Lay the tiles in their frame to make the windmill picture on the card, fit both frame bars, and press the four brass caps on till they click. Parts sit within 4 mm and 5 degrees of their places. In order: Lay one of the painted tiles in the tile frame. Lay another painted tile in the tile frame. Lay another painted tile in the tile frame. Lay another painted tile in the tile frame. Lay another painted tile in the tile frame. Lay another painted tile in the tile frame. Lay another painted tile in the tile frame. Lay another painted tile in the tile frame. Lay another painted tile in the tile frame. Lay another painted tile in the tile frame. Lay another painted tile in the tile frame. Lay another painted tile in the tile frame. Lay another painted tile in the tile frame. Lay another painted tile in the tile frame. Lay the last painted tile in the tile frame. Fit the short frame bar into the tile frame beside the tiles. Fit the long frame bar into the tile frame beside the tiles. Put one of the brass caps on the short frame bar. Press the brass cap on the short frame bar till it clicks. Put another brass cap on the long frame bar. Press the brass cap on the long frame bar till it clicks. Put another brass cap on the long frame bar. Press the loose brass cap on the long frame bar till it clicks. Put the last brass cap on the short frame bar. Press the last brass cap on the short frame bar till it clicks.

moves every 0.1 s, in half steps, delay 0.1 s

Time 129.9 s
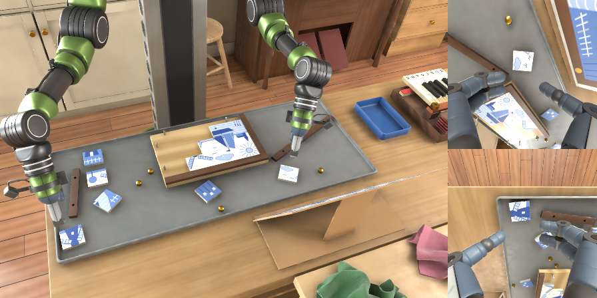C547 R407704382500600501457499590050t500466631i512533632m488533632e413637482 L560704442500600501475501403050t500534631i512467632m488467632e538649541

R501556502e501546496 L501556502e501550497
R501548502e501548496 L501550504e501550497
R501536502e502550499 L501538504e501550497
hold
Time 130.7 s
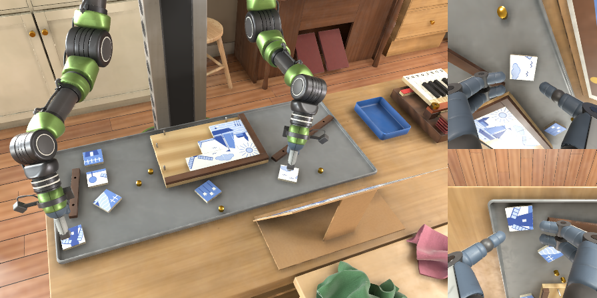C547 R407716382500600501457499590050t500466631i512533632m488533632e413648482 L560716442500600501475501403050t500534631i512467632m488467632e538660542

R504532501
R506564498
R506572498
R502556499
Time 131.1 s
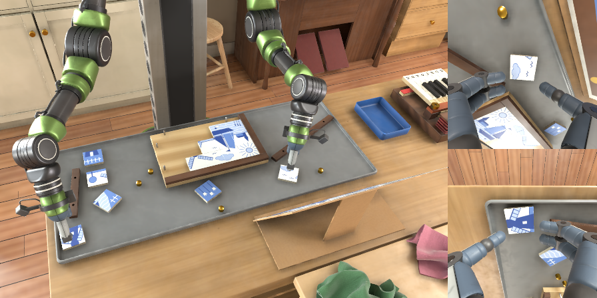C547 R408723381500600501457499590050t500466631i512533632m488533632e413645479 L560716442500600501475501403050t500534631i512467632m488467632e538660542

R501536502
R501524504
R501512504498502501500
R501506504t500504499i500496499m500496499
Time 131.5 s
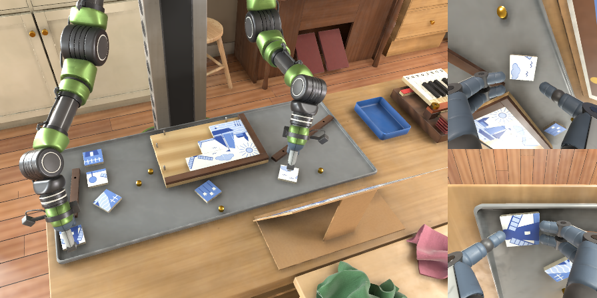C547 R408730381500600501457499590050t500466631i512533632m488533632e412643477 L560716442500600501475501403050t500534631i512467632m488467632e538660542

Rt500505499i500495499m500495499
R501504504i500500499m500500499
Ri500501500m500501500
Rt500505499m500501500
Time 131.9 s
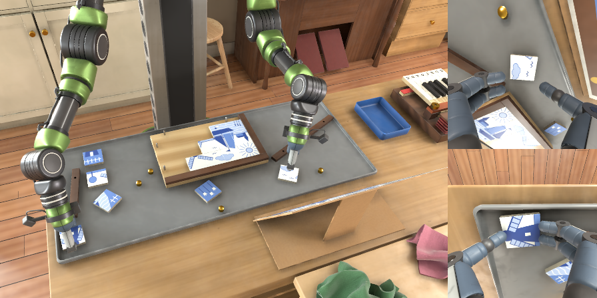C547 R408730381500600500457500591047t500469630i512532631m488532631e412642476 L560716442500600501475501403050t500534631i512467632m488467632e538660542

Rt500504498i500497499m500497499
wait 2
Ri500497500m500497500
R500502506
R500500506
R502498506
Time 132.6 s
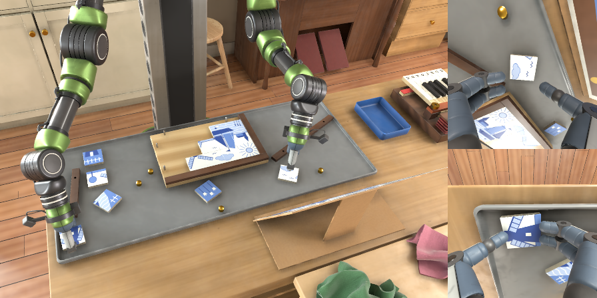C547 R408731381500600500457500590045t500470629i512532631m488533631e412642476 L560716442500600501475501403050t500534631i512467632m488467632e538660542

hold
R502496506
R502494506
R501492504t500505499i500497499m500497499
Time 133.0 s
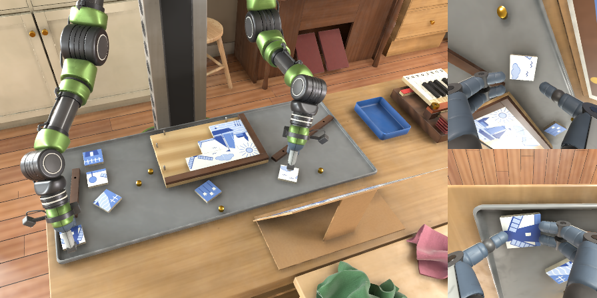C547 R408731381500600501457499590045t500470629i512532631m488532631e412643477 L560716442500600501475501403050t500534631i512467632m488467632e538660542

R501488502
R501484502i500496499m500496499
R499482503t500506498i500495498m500495498
R499470503
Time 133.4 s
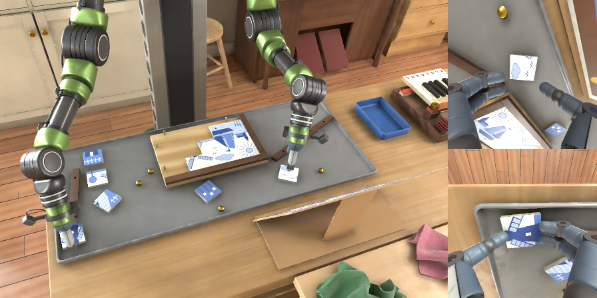C547 R408729381500600501457499590045t500470629i512532631m488532631e413644478 L560716442500600501475501403050t500534631i512467632m488467632e538660542

R501460504498498501500t500508497i500494498m500494498
R504450507498492501500
R510446511496482501500
R518452524496460501500t500510496i500493497m500492497
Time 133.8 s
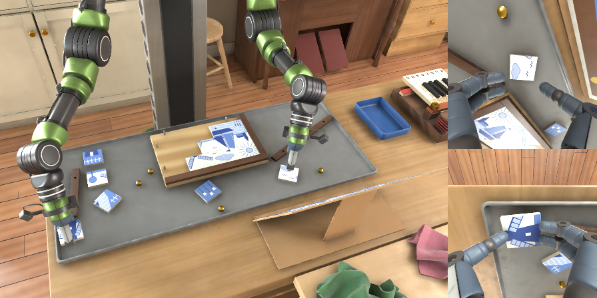C547 R408722382500600500455500589045t500470629i512532631m488532631e413648482 L560716442500600501475501403050t500534631i512467632m488467632e538660542

R528460535494436502500
R538472545490414503500t500511495i500492497
R544480551487398504500
R549486555482390508500
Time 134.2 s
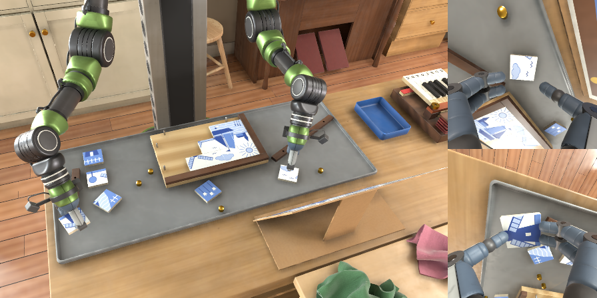C547 R413716387498600495423502564045t500470629i512532631m488532631e414652488 L560716442500600501475501403050t500534631i512467632m488467632e538660542

R550486557478386511500
R553486559476386516500
R553486559473386519500
R551486561472386524500
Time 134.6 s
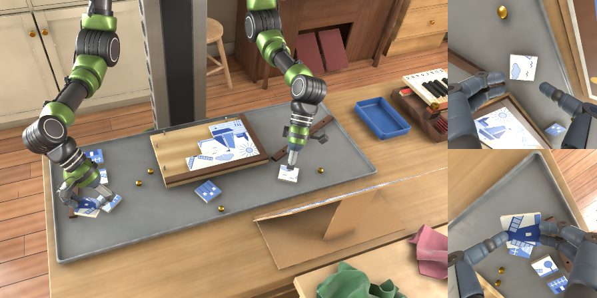C547 R422713397499598479400498499045t500470629i512532631m488532631e417657496 L560716442500600501475501403050t500534631i512467632m488467632e538660542

R551486559471388528500
R551486559469390535500
R551486559468392538500
R549488560471392541500
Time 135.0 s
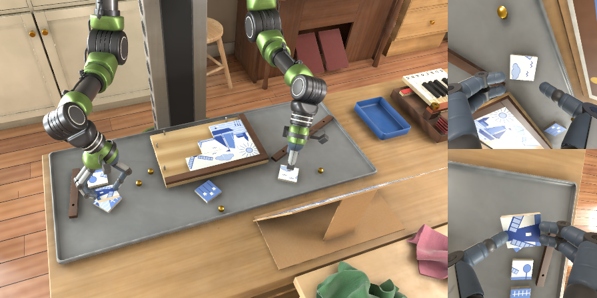C547 R431711407501592460425474438045t500470629i512532631m488532631e421662506 L560716442500600501475501403050t500534631i512467632m488467632e538660542

R548490558477394545500
R548494558478396549500
R550494557479396551500
R550496557483396552500
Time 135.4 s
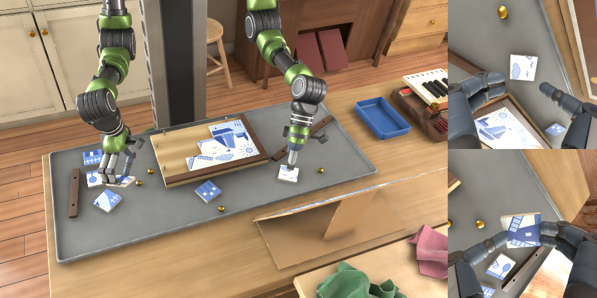C547 R439710415506586449479452415045t500470629i512532631m488532631e424665514 L560716442500600501475501403050t500534631i512467632m488467632e538660542

R549498555490398554500
R549500555497398556500
R549502554501396556500
R549506554503394556500
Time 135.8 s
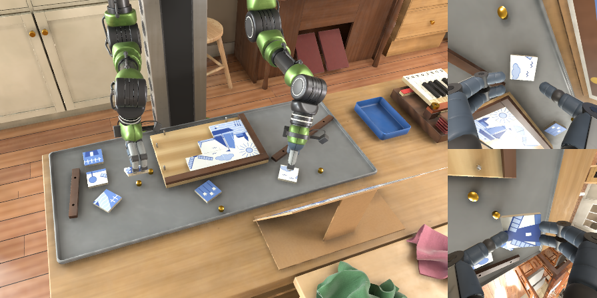C547 R449709426512585449556452433045t500470629i512532631m488532631e427667525 L560716442500600501475501403050t500534631i512467632m488467632e538660541

R549506554505392553500
R547510554510390551500
R547510554515388548500
R549512554519384544500
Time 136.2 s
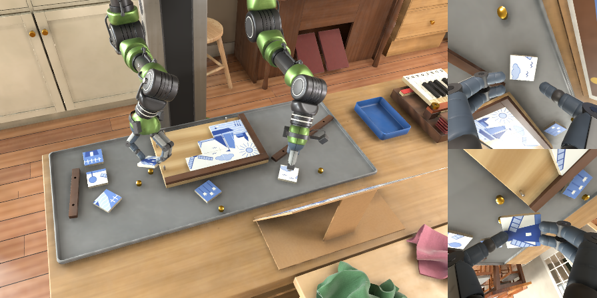C547 R458711436513592462597481486045t500470629i512532631m488532631e427668531 L560716442500600501475501403050t500534631i512467632m488467632e538660541

R548512552518382543500
R548514552516380537500
R547512554515380533500
R549512554515378527500
